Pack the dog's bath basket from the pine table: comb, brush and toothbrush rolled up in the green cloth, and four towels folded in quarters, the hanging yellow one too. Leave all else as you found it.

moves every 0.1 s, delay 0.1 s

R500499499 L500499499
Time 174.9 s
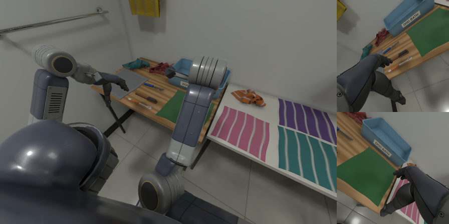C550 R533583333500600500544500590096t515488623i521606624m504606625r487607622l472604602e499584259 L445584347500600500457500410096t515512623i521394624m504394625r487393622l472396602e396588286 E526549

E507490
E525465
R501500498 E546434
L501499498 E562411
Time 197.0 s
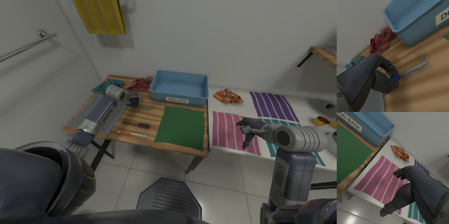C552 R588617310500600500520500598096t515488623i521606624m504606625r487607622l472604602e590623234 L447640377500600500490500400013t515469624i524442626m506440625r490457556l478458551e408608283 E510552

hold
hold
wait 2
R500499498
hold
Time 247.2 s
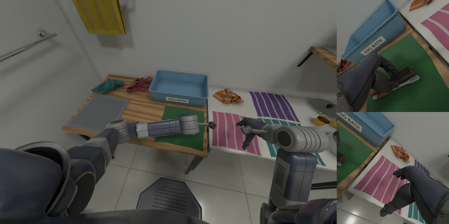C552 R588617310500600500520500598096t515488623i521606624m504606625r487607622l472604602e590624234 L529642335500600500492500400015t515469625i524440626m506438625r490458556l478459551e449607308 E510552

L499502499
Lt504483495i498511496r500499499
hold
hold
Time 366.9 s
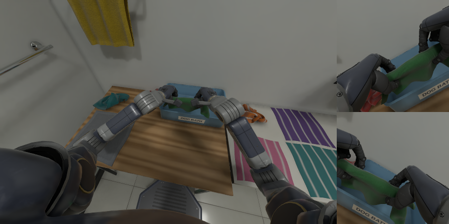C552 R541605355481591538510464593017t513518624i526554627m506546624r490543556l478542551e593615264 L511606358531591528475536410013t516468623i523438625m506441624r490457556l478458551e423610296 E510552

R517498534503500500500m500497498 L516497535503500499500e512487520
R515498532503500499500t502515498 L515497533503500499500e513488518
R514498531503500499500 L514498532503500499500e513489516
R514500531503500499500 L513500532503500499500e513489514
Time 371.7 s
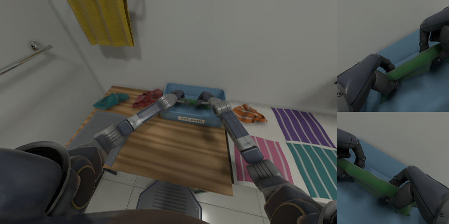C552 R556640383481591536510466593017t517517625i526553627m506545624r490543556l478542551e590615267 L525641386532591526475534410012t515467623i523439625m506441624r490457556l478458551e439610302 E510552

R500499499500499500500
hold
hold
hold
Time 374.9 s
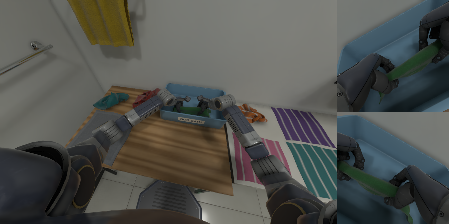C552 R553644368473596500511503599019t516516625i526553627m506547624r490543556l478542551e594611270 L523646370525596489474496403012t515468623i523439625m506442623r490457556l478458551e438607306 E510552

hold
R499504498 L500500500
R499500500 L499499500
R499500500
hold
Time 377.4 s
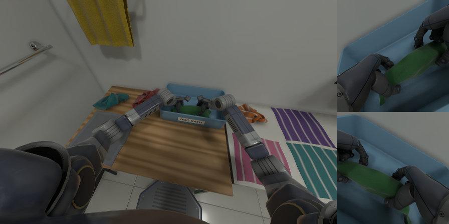C552 R553643367473596499511504599050t515514624i524580625m507580625r490540566l478539560e594610270 L522645371525596489474496404045t515483624i524423625m507423625r490460566l479461560e438606306 E510552

hold
hold
hold
Rt501497500i500502500m500503500 L499499500t500503500i500497500m500497500
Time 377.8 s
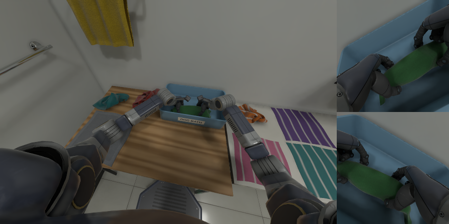C552 R553643367473596499511504599055t514512624i524582625m507582625r490540566l478539560e594610270 L522645371525596489474496404051t515486624i524421625m507420625r490460566l479461560e438606306 E510552

hold
L500499500
Rt500499500
Rt500497500i500503500m500503500 Lt500503500i500497500m500497500
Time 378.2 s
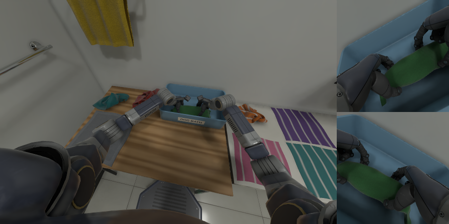C552 R553643367473596499511504599060t515509624i524584625m507584625r490540566l478539560e594610270 L522645371525596489474496404056t515489625i524418625m507417625r490460566l479461560e438606306 E510552

hold
hold
hold
hold
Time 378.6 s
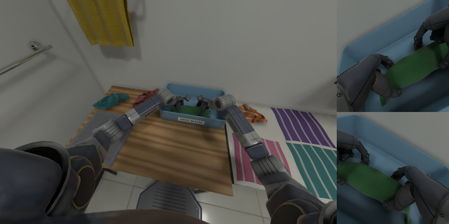C552 R553643367473596499511504599065t515507624i524587625m507587625r490540566l478539560e594610270 L523645371525596489474496404061t515491625i524415625m507415625r490460566l479461560e438606306 E510552

hold
R500495500 L499495500
R500490501 L500491500
R500486501 L500487500
R499484500 L500485500e499491508
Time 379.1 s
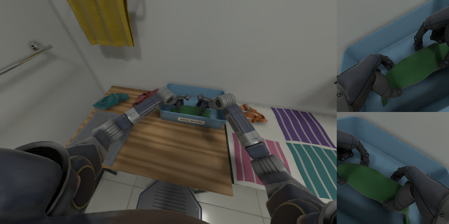C552 R553641367473596499511504599065t515507624i524587625m507587625r490540566l478539560e594610271 L522643372525596489474496404061t515491625i524415625m507415625r490460566l479461560e438606307 E510552

R499482500 L500482500
R500481500 L499480499
R500478499 L499477499
R500475499 L499475499
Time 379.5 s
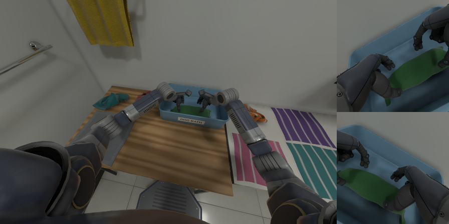C552 R553634368473596499511504599065t515507624i524587625m507587625r490540566l478539560e595607273 L523636372525596489474496404061t515491625i524415625m507415625r490460566l479461560e438602309 E510552

R501472499 L499471498
R502470499e507485510 L498468498
R502467498e508483511 L497464498
R502467498e506483511 L497465498
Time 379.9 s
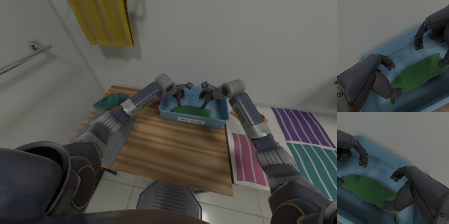C552 R554622368473596499511504599065t515507624i524587625m507587625r490540566l478539560e597602277 L522624371525596490474496404061t515491625i524415625m507415625r490460566l479461560e437598313 E510552

R501479499 L498477498
hold
R500499499 L500499499
hold
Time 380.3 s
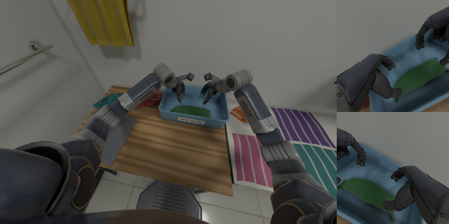C552 R554613367473596499511504599065t515507624i524587625m507587625r490540566l478539560e599598280 L521614371525596489474496404061t515491625i524415625m507415625r490460566l479461560e437594315 E510552

B500501501
B497505509
B492513523
L497499499500500500500 B486521538
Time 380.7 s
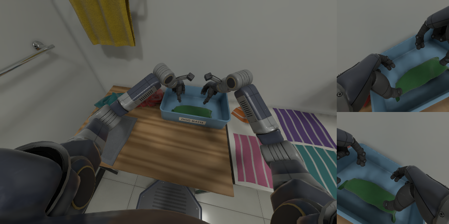C552 R554614367473596499511504599065t515507624i524587625m507587625r490540566l478539560e599598278 L521614371524596489474496404061t515491625i524415625m507415625r490460566l479461560e438593316 E510552

B481529551
B477534562
B475537567
B474537568
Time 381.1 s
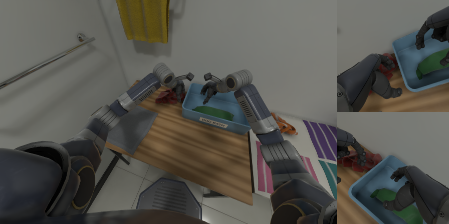C552 R554613367473596499511504599065t515507624i524587625m507587625r490540566l478539560e603598277 L521614371524596489474496404061t515491625i524415625m507415625r490460566l479461560e442593317 E510552

B476536565
B479532559
B483526548
B487519534
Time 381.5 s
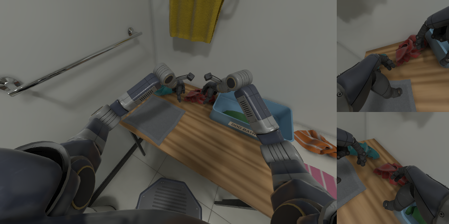C552 R555613367474596499511504599065t515507624i524587625m507587625r490540566l478539560e603598278 L522614371525596489474496404061t515491625i524415625m507415625r490460566l479461560e442593317 E510552

B493510518
hold
hold
hold
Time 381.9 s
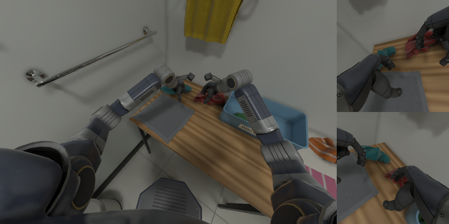C552 R555613368474596499511504599065t515507624i524587625m507587625r490540566l478539560e600598280 L522614371525596489474496404061t515491625i524415625m507415625r490460566l479461560e438593316 E510552

hold
hold
hold
hold
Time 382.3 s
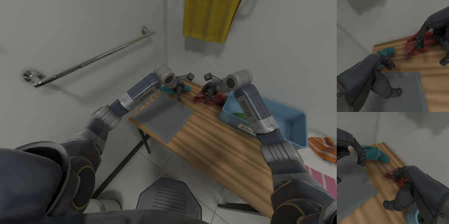C552 R554613367473596499511504599065t515507624i524587625m507587625r490540566l478539560e599598279 L521614371524596489474496404061t515491625i524415625m507415625r490460566l479461560e438593316 E510552

hold
E498501
E485501
E468500
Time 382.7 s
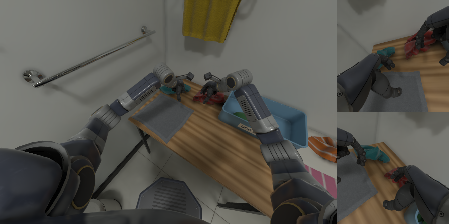C552 R554613368473596499511504599065t515507624i524587625m507587625r490540566l478539560e599598280 L520614371524596489474496403061t515491625i524415625m507415625r490460566l479461560e437593315 E510552

E457500
E465500
hold
hold
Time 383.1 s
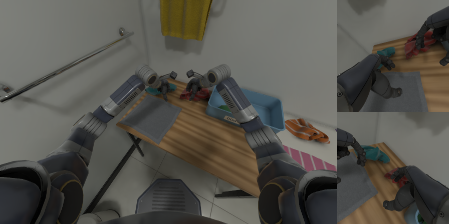C552 R532613374474596495495504600065t515507624i524587625m507587625r490540566l478539560e590598294 L499614372526596493490496401061t515491625i524415625m507415625r490460566l479461560e425593304 E501552

hold
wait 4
Lt500502500i499497501m499503499
Lt500507500i497491501m498517492
Lt500514500i494486500m499533476
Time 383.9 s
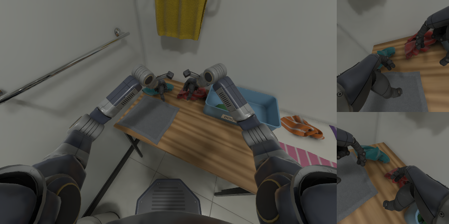C552 R530613374474596494494504600065t515507624i524587625m507587625r490540566l478539560e589598296 L497614372526596494491496400062t515492625i523414625m506415625r490460566l479461560e424593303 E500552

Lt501517499i494485499m500534460
Lt501514498i495489497m500522460
Li498494498
Lt500503499i498498499m501502490
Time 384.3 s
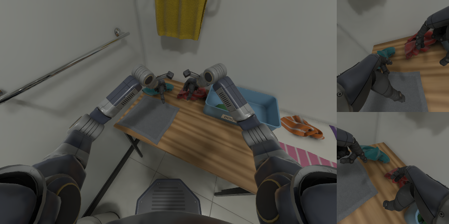C552 R530613374474596494494504600065t515507624i524587625m507587625r490540566l478539560e589598296 L497614372526596494491496400069t515510624i517397625m505454585r490460566l479461560e424593303 E500552

Li499497499m501501497
hold
hold
hold
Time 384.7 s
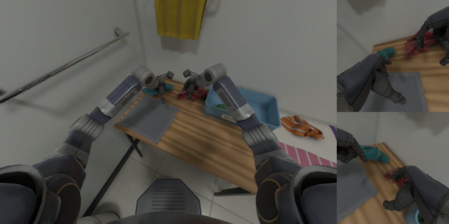C552 R530613374474596494494504600065t515507624i524587625m507587625r490540566l478539560e589598296 L497614372526596494491496400071t515512623i515395624m506457575r490460566l479461560e424593303 E500552

hold
Rt500498500i499502500m499497499
Rt500493501i497508501m498480492
Rt500487500i494514500m498463475
Rt500485499i494514499m500464459
Rt500488498i494510498m503479460
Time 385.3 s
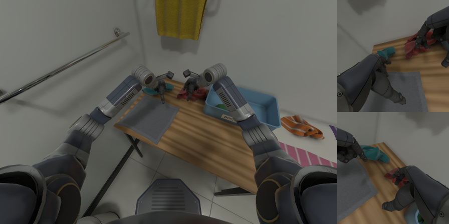C552 R530613374474596494494504600066t515499625i521596626m503565615r490540566l478539560e589598296 L497614372526596494491496400072t515512623i515394624m506457575r490460566l479461560e424593303 E500552

Rm502493479
Rm500498493
Rm500499496
Rt500502501i500499501 L499499498t500497501i500502501
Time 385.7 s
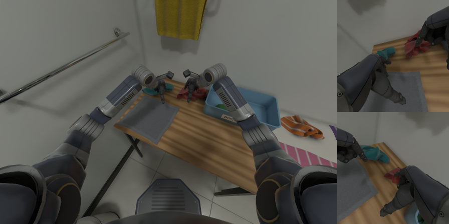C552 R530613374474596494494504600071t515488623i515604624m506544578r490540566l478539560e589598296 L497614372526596494491496400072t515512623i515394624m506457575r490460566l479461560e424593303 E500552

R496501498501503499500t500504501i500496501 L497500487501502501500
R492502496501507497500t500501500i500499500 L495502474502505503500t500495502
R489504495501509496500t500504501i500498501 L493504467503507503500i500503501
R490505496501509495500t500504501i500496501 L493505466503508503500t500496500i500505501
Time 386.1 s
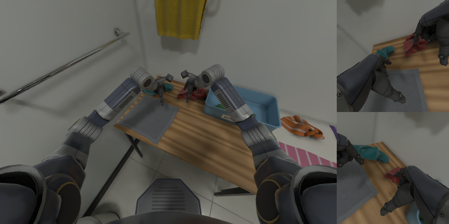C552 R528614374476597496499504600067t515490624i515601625m506543574r490540566l478539560e588598296 L495614367524597494488497401068t515509624i515396624m506457575r490460566l479461560e421596300 E500552

R491506496501509495500i500494501 L494506467502507504500t500497501m500500499e487510485
R491507497501509496500t500506502i500492502m500500498r500500498l501501498 L495507469502507504500t499500500e487508485
R491508497501509496500t500503500i500498500m500501500r499500500l501500500 L495507471502508503500t500499500i500501500
R492508497501509496500t500504499i500498499r500500501 L495508472502508503500t500494501i500505501m500500499r500500499l500500499
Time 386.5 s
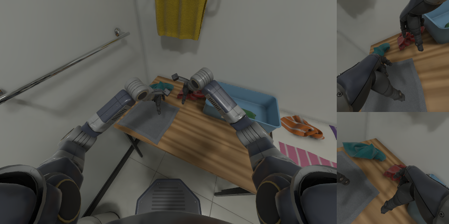C552 R525617373482598501513502599060t515495625i515596626m506543574r490540566l478539559e584599298 L493617353518598496477501403062t515506625i515401625m506457574r490460566l479461560e416601293 E500552

R492509496501509496500t500504499i500500499m500500501r500500501l500500501 L496509473502507504500t500497500i500505500m500500501r500499500l500499500
R493510497502509496500t500502499i500499499 L497509475502507504500t500496499m500500501l500500501
R494510497502509495500t500504500i500496500 L497509477502507504500t500494499i500502499r500500501l500500501
R494510497501509496500t500504500 L498510478502507503500t500496500i500504500e492506485
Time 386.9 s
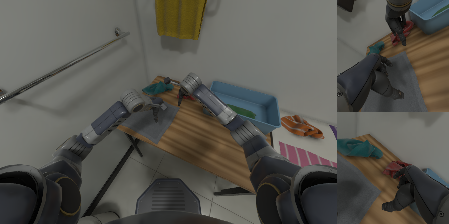C552 R521621372488599505527499596053t515500625i515594626m506544574r490540566l479539559e579600300 L490621342513599498466503406054t515501625i515407626m506457574r490459566l479461560e412606285 E500552

R494511497500507497500t500505500i500495500 L498512479502505503500t500496500i500505500
R495513497499505497500t500504500i500496500 L498513480501503503500t500496500i500505500
R495515498499503497500t500504500i500496500 L499515480501502502500t500497500i500504500
R495517498499503498500t500504500i500496500 L499517481501502502500t500497500i500505500
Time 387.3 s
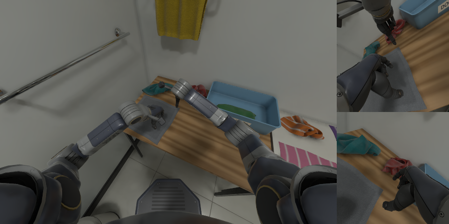C552 R519626371494600506537497593045t515505624i515588626m506543574r490540566l479539559e575600301 L489626333508600500459503409046t515495625i515412625m506457574r490460567l479461560e410609278 E500552

R495518497500504498500t500504500i500496500e494502501 L499518481501502502500t500497500i500505500
R495518497500504498500t500504500i500496500 L500519482501502502500t500494500i500505500
R496518498499503498500t500504500i500496500 L501518484501503502500t500497500i500505500
R497518498499503498500t500504500i500495500 L500518486501503502500t500495500i500505500e496501487
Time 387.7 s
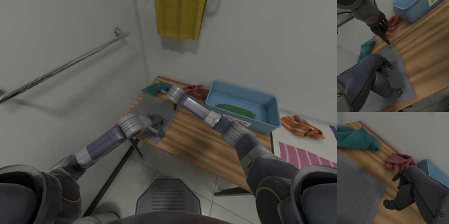C552 R517635371498600505542496591037t515510624i515582626m506543574r490540566l479539559e571602301 L489635324505600502456504410037t515490625i515419625m506457574r490460567l479461560e409615267 E500552

R498517499499504498500t500503500i500495500 L500517490501502502500i500504500
R498515499499504498500t500503500 L500515493501502502500
R499512499t500504500 L500513496t500497500
R500510499t500502500i500497500 L500511498500500501500t500496500
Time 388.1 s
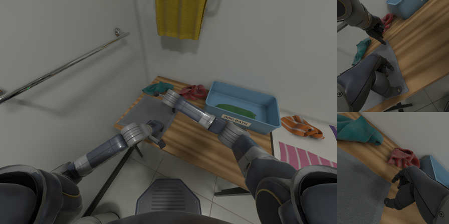C552 R516642370501600503547497588031t515514624i515577626m506543574r490540566l479539559e568603301 L489642321502600503453504412032t515487625i515423625m506457574r490460567l479461560e407615263 E500552

R501509499t500506499i500492499m500500498r500500498l500500499 L500509498i500504500m500500499r500500499l500500499
R501509499t500501500i499500500m500500501r499500500l501500500 L501508499t500499500i500501500m499500500
R500508499m500500501r500500501l500500501 L500508500t500499500
R500506499i500504500m500500501r500500501l500500501 L500507499
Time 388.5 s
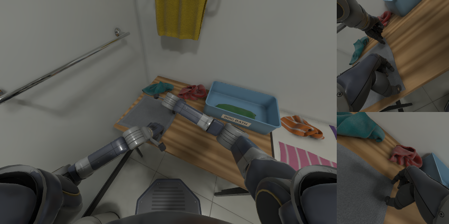C552 R516647370502600503547497588024t515519624i515572625m506543573r490540565l479539559e567604300 L489646320502600503453504412027t515483625i516425625m506457574r490460566l478461559e407615261 E500552

R500503499 L500504499
Lm501500500
hold
Rt500498500
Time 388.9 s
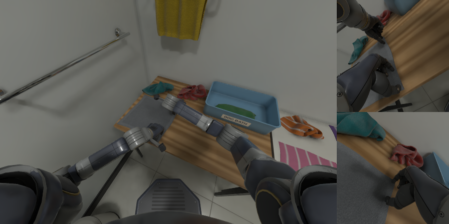C552 R516648371501600503547496588026t515518624i515576625m506543574r490540566l478539560e567605300 L489648321502600503453503412027t515483625i516424625m506457574r490460566l478461559e407615261 E500552

hold
R501502499499500500500 Li499499500
Rt500500501i500498500 L500502500499500501500t500498500i499501500
R500502499499500500500t500503500i500497500 L501502500t500495499i500504499m500500499
Rt500508499i500492499m500500497r500500497l501500498 L501502501t500491499i501509499m500500497r500499498l501500498
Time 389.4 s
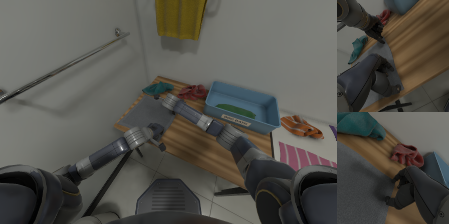C552 R516648371501600502547498588026t515518624i515576625m506543574r490540566l478539560e567605300 L489648321501600502453502412027t515482624i515424625m507457574r490460566l478461559e407615262 E500552

R500502498t501512498i501489498l501500497 Lt501487498i501512498r500500497
R500501497t501512498i501490498m500500497r500500497 L501501501i501511498m500500497r500500497l501499497
R500501497t501511499i501493499m500500497r500500497l501500497 L501501501t501491499i501509499m500500497r500500497
Ri500495500m500500497r500500497 L501501501t501494499i501506499m500500497r500500497l501500498
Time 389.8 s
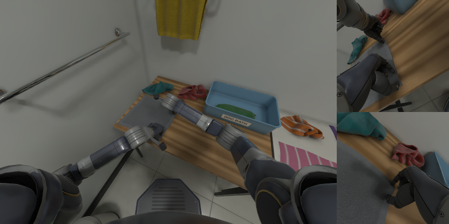C552 R515648370501600501547498588013t515526623i516565624m506543571r490540563l479539557e567605300 L489648321501600502453502412011t515472623i516434624m507457571r490460563l479461557e408616262 E500552

R500501498t500507499i500495500m500500497r500500497l500500498 L501501501t500495499i500505499m500500497r500500497l500500498
R500501498t500507498i500495499m500500497r500500497l500500498 L501500501t500495499i500506499m500500497r500500497l500500498
R500501498501500500500t500508498i500495499m500500497l500500498 L501500501m500500497l500500498
R500501498m500500497r500501497l500501498 L501500501t500497500i500505500m500500497r500499497l500499498
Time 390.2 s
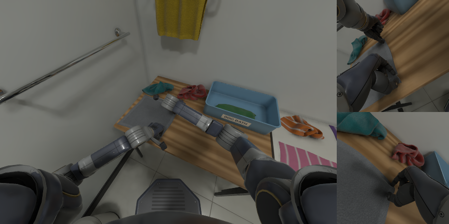C552 R515648369501600502547498588006t515531623i516560624m506543567r490540560l479539554e567605300 L489648322501600502453502412002t516465622i516440623m507457567r490460560l479460554e408616263 E500552

R501500498t501507499i501496499l500501498 L502500501t500497500i501504499l500499498
R501500497t501507499i501495499m500501498 Lt500496500i501505499m500499498
R500501497t501507499r500501499l500501499 L501500501501500499500t500496499r499499499l500499499
Rm500501499 L501500501t500496499m500499499
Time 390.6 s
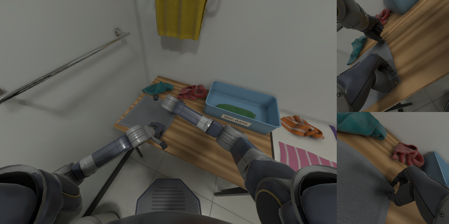C552 R515648369501600502547498588002t515534623i517559623m506544564r490541557l478540552e567606299 L490648322501600502453502412000t516463622i517443623m507456564r490459557l479459552e409616263 E500552

R500501497500500499500t501507498i500495499m500501499r500501499l500501499 Lt500496499i500505499m500499499r500498499
R500501497r499501499 L501501501
R499501497i500494499r499502499 L502501501t501495499
Rt501506499 L502500501i501505499
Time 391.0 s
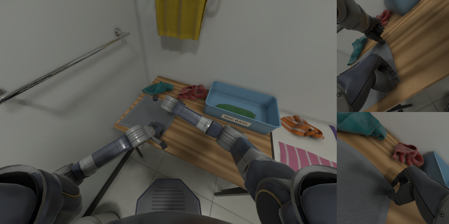C552 R515648368502600503547497588001t515536623i516558624m507545563r490542556l478541551e567606299 L490648323502600503453503412000t515462622i516444624m507455562r490457556l478458551e409616263 E500552

R500501497t501506499 L501500501
R500501497500500500500t501507498i501494498 L501501501t501494498i501506498
R500502497 L501501501t501493498i501506498
R499502497 L501501501
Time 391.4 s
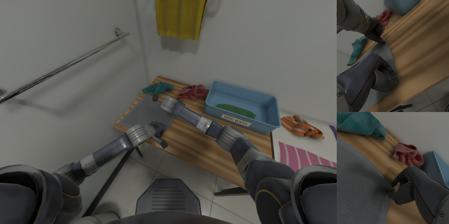C552 R514648367502600503547497588000t514537623i516557624m507545562r490543556l478542551e567606299 L491648324502600503453503412000t516462623i517445624m507455562r490457556l478458551e409616264 E500552

hold
R500501498
hold
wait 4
R500496498 L500495500
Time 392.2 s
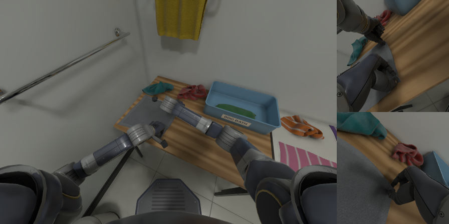C552 R514648367502600503547496588000t514537622i516557624m507545562r490543556l478542551e566606299 L491648324502600503453503412000t516462623i517445624m507455562r490457556l478458551e409616264 E500552

R499490499e501494505 L500489500
R499484500 L500484499
R500480499 L501481498501499500500i501507498
R501476498501500500500 L501477499
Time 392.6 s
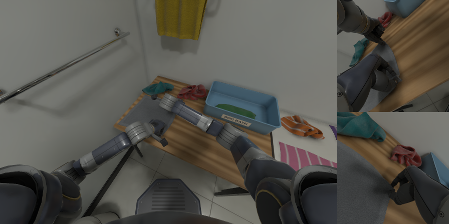C552 R513643367502600503547497588000t514537623i516557624m507545562r490543556l478542551e567604300 L491643324502600503453503412000t516462623i517445624m507455562r490457556l478458551e410616265 E500552

R502473498502500499500 L502474498502500499500
R504469499502500499500 L504469497502500499500t501492498e503494516
R505466498502499499500 L506465497502499499500e505492522
R506463497502499499500 L507463497502499499500i501507497e508491527
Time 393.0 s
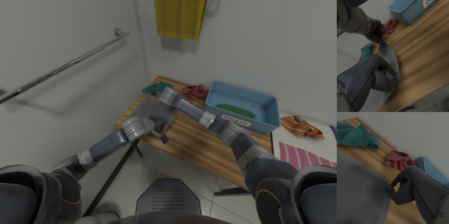C552 R515631367503600505547494588000t514537623i516557624m507545562r490543556l478542551e567601302 L492631324503600506454506412000t516462623i517445624m507455562r490457556l478458551e411615270 E500552

R506462496502499499500 L508463496502499499500i501508497e509489530
R507463496502500499500 L509463495502500499500t501492498
R508464496502500499500e504484509 L510464495502500499500
R509465495502499498500e506484508 L511465494503499499500
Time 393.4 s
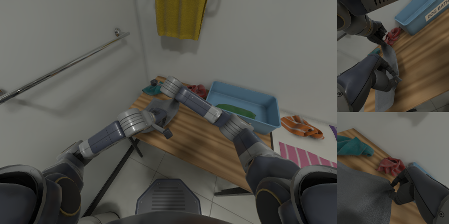C552 R517615365504600509546491588000t514537623i516557624m507545562r490543556l478542551e569596306 L495615322505600509455510411000t515461623i516444625m507455562r490457556l478458551e415610283 E500552

R511465494503499498500e507486506 L512466494503499499500t501492497
R514466492503500498500e509487505 L515466492503500499500
R517466491503500498500 L518466490503500498500
R519467490503499499500 L520467490503499498500e527471531
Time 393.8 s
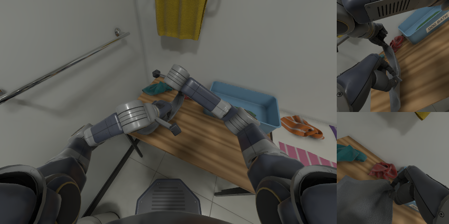C552 R523600363507599513544485588000t514537622i516557624m507545562r490543556l478542551e572589308 L501600320506599513455515412000t515461623i516444625m507455562r490457556l478458551e423601297 E500552

R519468490503499499500e521475504 L520468490503499499500e522460531
R518470491503500498500e528462505 L519471490503499499500e517454528
R517474491503500498500e528461502 L518474490503500498500e514455522
R515477491502499499500e524468499 L516477491503500499500e513459517
